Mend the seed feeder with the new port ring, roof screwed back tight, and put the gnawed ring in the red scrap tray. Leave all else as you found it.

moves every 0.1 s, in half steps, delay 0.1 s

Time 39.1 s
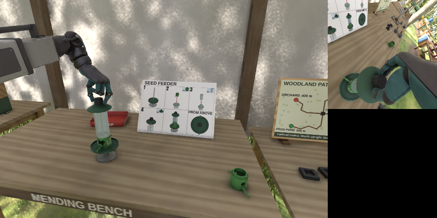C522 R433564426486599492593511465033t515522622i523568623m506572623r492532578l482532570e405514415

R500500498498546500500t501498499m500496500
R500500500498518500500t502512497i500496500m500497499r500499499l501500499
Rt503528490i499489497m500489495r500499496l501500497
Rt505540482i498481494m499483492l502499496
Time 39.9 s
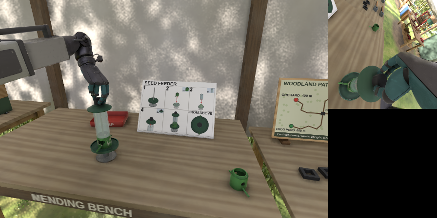C522 R432564426484598494583510445025t515526621i524566622m505566621r492530574l483531565e406514419

R501498506500404500500t503529488i498486496m501488495r500499496l501499496
R500500508500390500500t503525491i498489497m500491496r500499496
R498500509502388500500t502521493i498491498m500493497r500499496l500500498
R497498507502388500500t502518494i498492498m500495498r500499496
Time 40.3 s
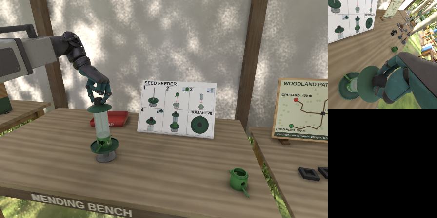C522 R432564427492598484598511516026t515525622i524566623m506566622r492529569l484530560e401514402

R497498507502388500500t502517495i499493498r500499496l500501499
R497500507502388500500t501518495i499492498r500500496l500501499
R495500505502388500500t502521494i499491498m500493498
R495498505502388500500t502527490i498489497m500491496l500501499
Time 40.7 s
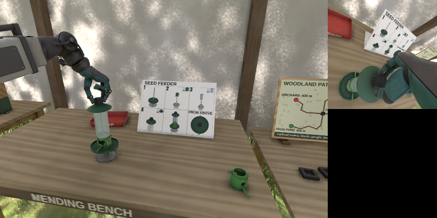C522 R432564427504598482562511577027t515524622i524566622m506566622r492528566l483530558e405514390

R497500503502388500500t503531488i498487497m500489496r499501498
R497500503502388502500t502530488m500490496
R497500503500388502500t502530489l501500500
R497500503500388502500t501528490i499488497m499491497
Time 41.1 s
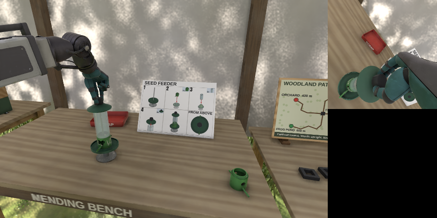C522 R432564427516598492485511598026t516524622i523565623m506565622r492529564l483531557e418514385

R496500501500386502500t501527490i499489497m499492497
R496500501498386502500t500525492i499490498m500494498
R498500500498388502500t499522493i499492498m500495498
R498500500498402502500t499521493m500496498
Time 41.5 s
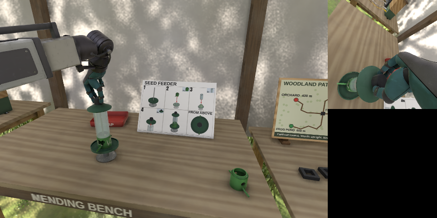C522 R431563427517598506417511555026t516524622i524565623m506565622r492529564l483531556e432514392

R498500502498422500500t499518495i499493499m500496499l500500501
R497500503498452500500t499508498i499497499m500498499
R497500505t500499500i500499500m500499500r501500500l501500500
R497500505498506502500i500500499m500500499r501500500l501500500
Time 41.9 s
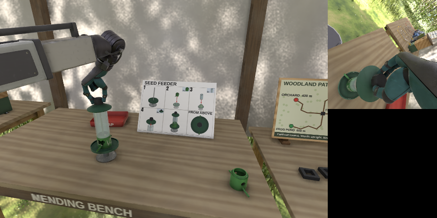C522 R431563426511598515401511501028t517524622i524566623m506566622r492529564l482531557e438514404

R497500505498520500500t499499500i500501500m500501500r499500500
R497500505500540500500m500502500r499500500
R497500505500560500500t499499499i500502500m500503500
R499500504500580500500t499496499i500506500m500506500r500500502l500500502
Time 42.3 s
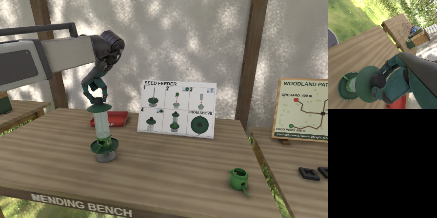C522 R431563427513598512402511516031t517521622i524568623m506567622r492529565l483531556e437514401

R499500504500596500500t500495499i500509500m500508501r500501507l500499505
R499500506502604500500t499496500m500507501l500501507
R499500506502608500500t499500500m500505501r500501504l500501510
R501500506502608500500r499501507l500501508
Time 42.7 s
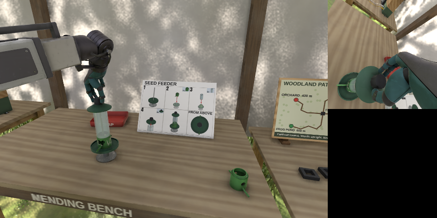C522 R431563428517599501433511574043t516516621i524576623m506574622r492530570l483530561e429514390

R501500506502606498500t500502500r500500505l500501504
R503500503502606498500r500501503l500501502
R503498503502606498500r500501502l500501502
R503498503502606498500l500501503
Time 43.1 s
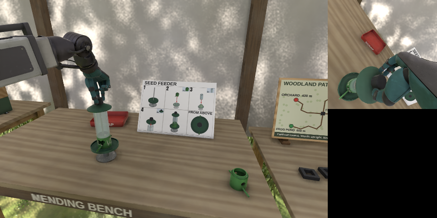C522 R432564428513599488506511599044t515518622i524577623m506577623r492530576l482532567e414514385

R505500503500608498500
R504500501500606498500
R504500501500606498500
R504500499500606498500l500500501
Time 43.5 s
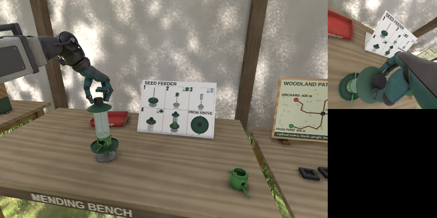C522 R433563427499599483581511558044t515518622i524577623m506577623r492531578l482532570e402514396

R504500499498608498500m500499500
R502500498498608498500t500504500i499496500m500496500
R501500496498606498500t500507500i499493500m500492500
R501500496498594500500t500510500i500490500m500495500
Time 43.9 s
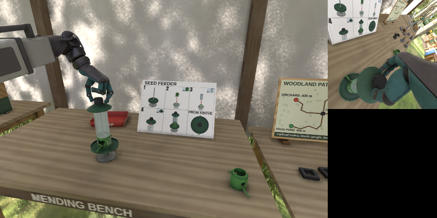C522 R433563426487599490598510482040t515520622i524575623m506574623r492531578l482532570e403514412

R500502498496572501500t500503500i500496500m500495500
R500500500496544501500t500498500i500496500m500496500
R500500502498518500500t502507498m500497499r500500499
Rt503523493i499490498m500490496r500499496l501499497
